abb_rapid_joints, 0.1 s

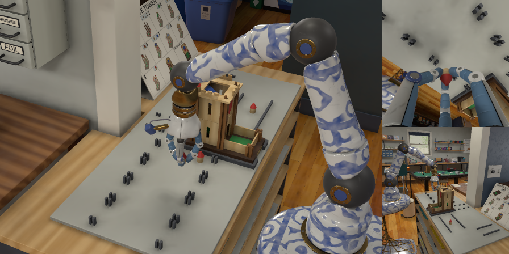R joints 11 19 7 107 -3 54 74, 484 -39 132, 0 -1 -100, 24 -97 1, 13, tips 0 -13 145, 13 8 146, -13 7 146. Torso joints 528. Base. Camera 62 980 991, 30 -77 -57, -92 -39 4
MoveAbsJ [10.7,19.0,6.7,107.3,-3.1,53.9,73.7], vmax, fine, tool0;
g_MoveTo 13.4;
Set_thumb [0.0,-13.4,145.2];
Set_index [13.4,8.4,146.0];
Set_middle [-13.2,6.9,145.6];
Set_torso [528.3];
Set_base [0.0,0.0,0.0];

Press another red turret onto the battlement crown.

MoveAbsJ [14.2,16.3,3.8,103.5,-2.5,60.9,72.4], vmax, fine, tool0;
g_MoveTo 15.8;
Set_thumb [0.0,9.9,130.8];
Set_index [-16.7,-9.5,121.9];
Set_middle [16.8,-9.1,122.6];
Set_base [0.1,0.0,0.0];
